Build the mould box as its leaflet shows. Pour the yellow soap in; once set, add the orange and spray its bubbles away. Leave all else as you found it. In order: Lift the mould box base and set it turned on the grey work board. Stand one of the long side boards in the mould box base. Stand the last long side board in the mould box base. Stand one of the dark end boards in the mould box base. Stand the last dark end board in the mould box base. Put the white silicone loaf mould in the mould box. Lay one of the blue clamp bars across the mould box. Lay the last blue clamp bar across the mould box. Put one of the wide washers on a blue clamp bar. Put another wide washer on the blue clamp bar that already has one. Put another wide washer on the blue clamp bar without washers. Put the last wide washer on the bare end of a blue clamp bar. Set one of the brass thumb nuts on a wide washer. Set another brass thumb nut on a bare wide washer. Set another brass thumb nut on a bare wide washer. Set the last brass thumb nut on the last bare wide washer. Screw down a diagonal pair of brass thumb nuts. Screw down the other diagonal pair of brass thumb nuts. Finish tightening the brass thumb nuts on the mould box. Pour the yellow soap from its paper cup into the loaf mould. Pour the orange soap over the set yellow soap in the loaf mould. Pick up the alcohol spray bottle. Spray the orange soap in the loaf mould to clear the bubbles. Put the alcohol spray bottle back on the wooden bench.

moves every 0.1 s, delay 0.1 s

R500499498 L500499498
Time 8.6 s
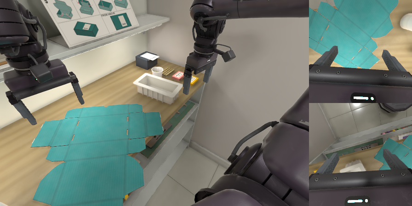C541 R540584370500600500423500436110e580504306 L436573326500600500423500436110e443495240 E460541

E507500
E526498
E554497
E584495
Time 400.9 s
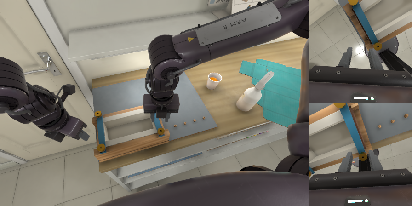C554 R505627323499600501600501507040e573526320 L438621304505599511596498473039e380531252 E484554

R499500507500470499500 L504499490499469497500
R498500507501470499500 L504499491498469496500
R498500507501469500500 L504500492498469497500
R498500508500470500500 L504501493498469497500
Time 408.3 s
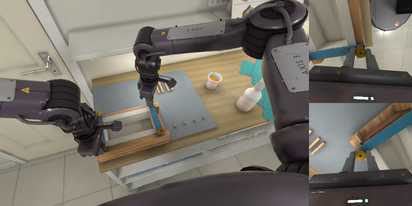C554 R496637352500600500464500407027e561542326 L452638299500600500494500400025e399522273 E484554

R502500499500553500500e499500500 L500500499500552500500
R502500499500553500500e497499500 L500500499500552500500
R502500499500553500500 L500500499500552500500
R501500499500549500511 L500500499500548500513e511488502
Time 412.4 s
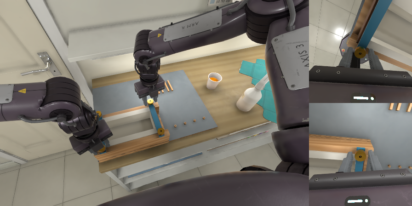C554 R496638352501600500585499553038e555531324 L452638299500600500575500566038e391538272 E484554

R501500498500472500500e499503501 L500500499500473500500
hold
L501499499
R501499499500500500462 L501499499500500500462
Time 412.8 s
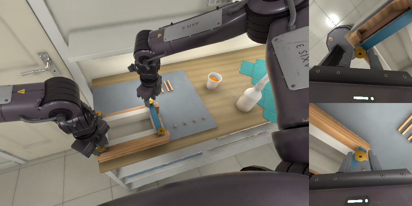C554 R496638351501600500554499584038e556531324 L452638299501600500542500591038e390540271 E484554

hold
hold
R500499499
L501499500501500500500
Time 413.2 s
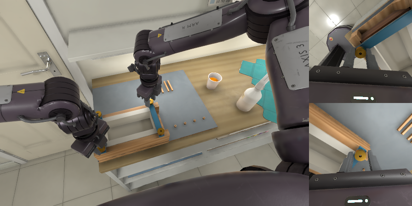C554 R496638351501600500554499584028e556531324 L452638299501600499542500591025e390540271 E484554

hold
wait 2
R500499500500523501500 L501499500501521500500
R500499500500546501500 L501499500501542500500
R500499500500553500500 L501499499501549500500e503492501
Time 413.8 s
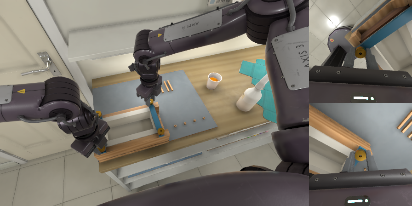C554 R496638352501600500565499576026e556533325 L452638299500600499554500584025e391539272 E484554

R501499500501554500500 L501499499501550500500
R501499500501554500500 L501499499501550499500
R501500500501554500500e502512502 L501499499500550499500e504491501
R501500500501554500500 L501499499500550499500
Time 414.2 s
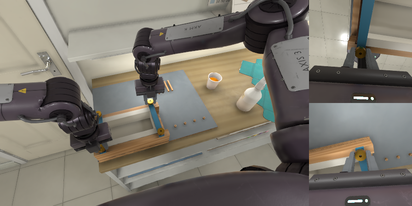C554 R496638351501600500600499505026e559539326 L452638299500600499597500525025e392536272 E484554

R501500500501554500500e500506501 L501499499500549499500
R501500500501553500500e498501500 L501499499500549499500
R501500500501553500500 L501499499500550499500
R501500500501553500500e498502501 L500499499500550499500e504490500
